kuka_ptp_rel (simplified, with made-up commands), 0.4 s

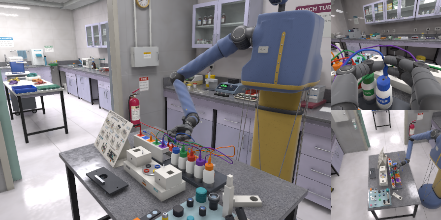R joints 29 56 -84 105 49 -13 143, 766 -263 192, 95 29 -6, 29 -95 -9, 2, tips 0 -15 159, 15 4 160, -15 14 161. Torso joints 919. Base. Camera 1669 499 690, -71 -65 -27, -68 74 -1

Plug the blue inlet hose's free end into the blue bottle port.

PTP_REL {A1 -0.51, A2 -1.13, A3 0.13, A4 -0.89, A5 0.65, A6 0.70, A7 -0.29}
GRIP(0.0)
